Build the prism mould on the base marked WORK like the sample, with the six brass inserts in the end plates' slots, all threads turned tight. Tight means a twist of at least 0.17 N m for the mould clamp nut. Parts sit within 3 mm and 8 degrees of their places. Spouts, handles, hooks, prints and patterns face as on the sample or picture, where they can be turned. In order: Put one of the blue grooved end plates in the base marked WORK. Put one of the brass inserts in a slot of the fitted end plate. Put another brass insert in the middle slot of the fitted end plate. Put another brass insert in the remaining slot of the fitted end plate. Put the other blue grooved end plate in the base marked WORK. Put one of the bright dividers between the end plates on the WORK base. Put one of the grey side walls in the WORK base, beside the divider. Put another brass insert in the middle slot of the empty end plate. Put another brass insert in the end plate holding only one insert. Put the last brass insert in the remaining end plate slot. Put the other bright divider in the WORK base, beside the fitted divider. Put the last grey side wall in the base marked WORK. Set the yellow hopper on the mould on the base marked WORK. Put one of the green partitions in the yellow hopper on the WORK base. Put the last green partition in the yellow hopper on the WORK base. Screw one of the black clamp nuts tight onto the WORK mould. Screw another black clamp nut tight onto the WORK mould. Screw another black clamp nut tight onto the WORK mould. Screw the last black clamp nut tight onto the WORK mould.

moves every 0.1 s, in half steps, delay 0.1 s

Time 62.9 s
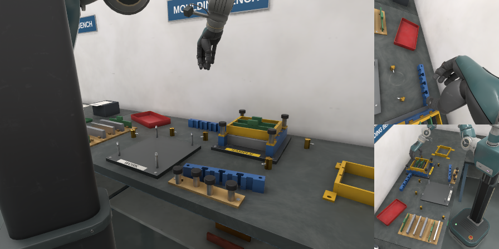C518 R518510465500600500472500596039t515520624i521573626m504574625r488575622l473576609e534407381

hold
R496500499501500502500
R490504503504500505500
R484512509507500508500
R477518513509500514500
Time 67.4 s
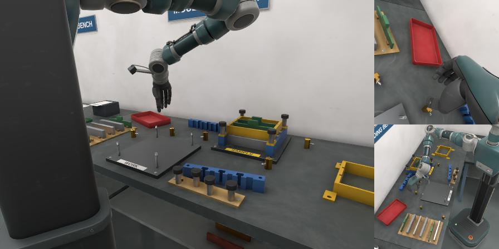C518 R473554487500600501497499600039t515520624i521573626m504574625r488575622l473576609e538468425

R605522528500540500500
R605522528499540498500
R605522528500542500500
R605524526500542500500
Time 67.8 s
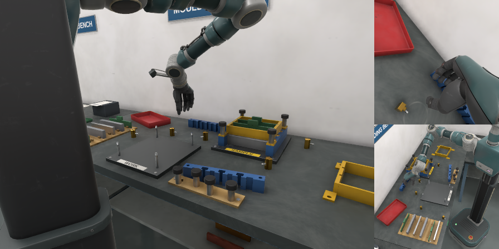C518 R496559493500600500527500596039t515520624i521573626m504574625r488575622l473576609e541467421

R603524527500540500500
R591526524502536499500
R577528520502532499500
R552530513499522498500
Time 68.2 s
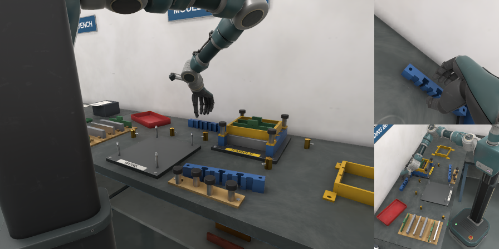C518 R517565498499600501553500585039t515520624i521573626m504574625r488575622l473576609e542467420

R527526506499512498500
R508514500
R501504497
hold
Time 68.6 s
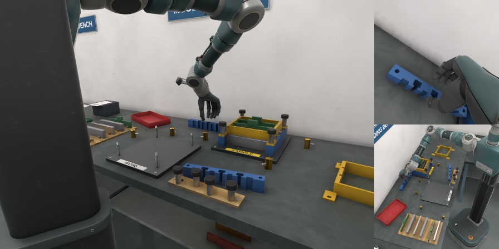C518 R522569500500600501559500581039t515520624i521573626m504574625r488575622l473576609e540469422

hold
R501502496
R500504494
R500506494499500498500
R500508494
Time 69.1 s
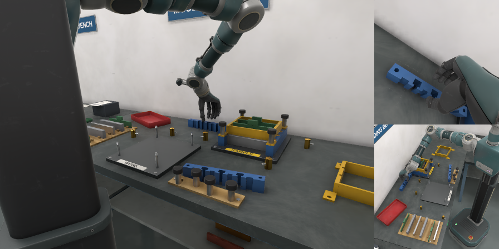C518 R523570499500600501559499581039t515520624i521573626m504574625r488575622l473576609e539469423

R501514496
R499520496
R499526498e485508519
R501530497
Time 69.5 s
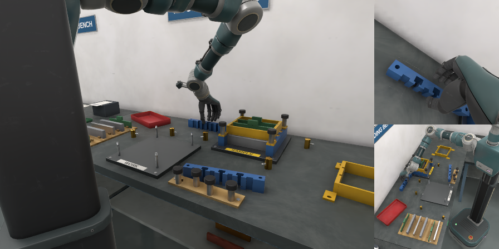C518 R523573499501600500559499581039t515520624i521573626m504574625r488575622l473576609e539470424

R497528499
R499524496
R499512496
hold
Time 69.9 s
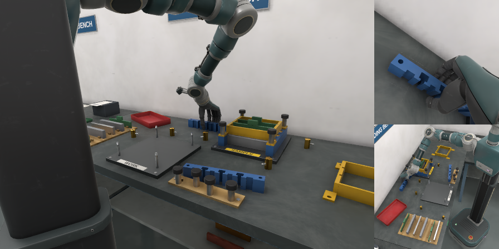C518 R523580499501600500559499581039t515520624i521573626m504574625r488575622l473576609e536472427

hold
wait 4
R499496498
hold
hold
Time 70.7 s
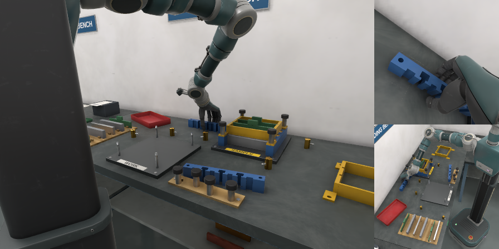C518 R523580499501600500559499581039t515520624i521573626m504574625r488575622l473576609e536473427

hold
Rt500505500i500494500m500495500r500495500l500495500
hold
Rt500505500i500493500m500495500r500495500l500495500
Rt500504500i500493500m500495500r500495500l500495500
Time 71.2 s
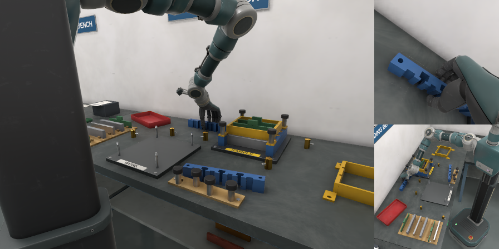C518 R523580499501600500559499581030t515524624i521568626m504570625r488570622l473572609e536473427

Rt500504500i500493500m500495500r500495500l500495500
Rt500504500i500493500m500495500r500495500l500495500
Rt500504500i500499499m500495500r500495500l500495500
Rt500499500m500494500r500495500l500495500
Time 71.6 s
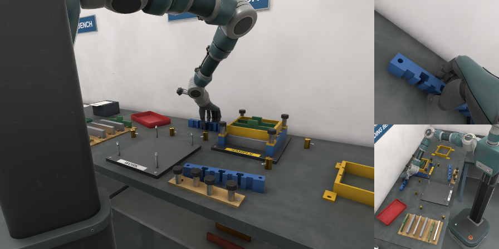C518 R523580499501600500559499581022t515527625i521563627m504564626r488564622l472565609e536472427

Rt501505499i500493498m500499499r500494500l500492500
Rt501513496i499488497m500497498r500498499
Rt502521493i499486496m500496497r500496499l501498500
Rt502522493i499487496l501497499
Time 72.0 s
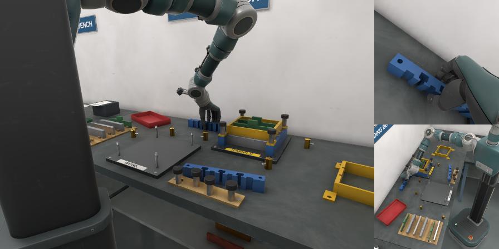C518 R523580499501600500559499581020t515527624i521561626m504563625r487562622l472561610e536472427

hold
Rr501496499l501498499
hold
R499498498500502500500
